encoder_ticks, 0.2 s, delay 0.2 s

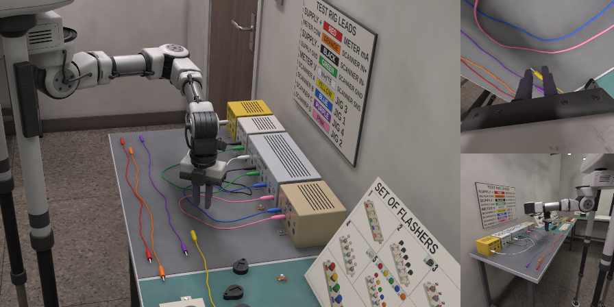R joints -8 85 98 121 -82 -86 -151, 489 -326 82, 1 0 -100, 61 -79 1, 19. Torso joints 673. Base. Camera -253 -1430 946, 53 71 -47, 82 -58 5
1953,3020,3162,3429,1120,1074,329,19,673,0,0,2048

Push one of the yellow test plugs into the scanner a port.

2016,3003,3161,3437,1132,1064,148,19,676,0,0,2048
